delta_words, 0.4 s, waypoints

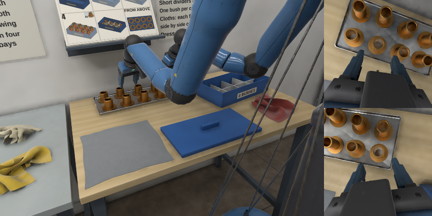R 1 365 1044, -35 87 36, 72 0 70, 62. L -180 364 963, -27 87 42, 85 0 53, 63. Base. Camera 500, -2 47 88, 100 5 0

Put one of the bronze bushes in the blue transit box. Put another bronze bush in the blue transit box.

R left 4 down 71 away 5 L left 4 down 71 away 6 B500500500
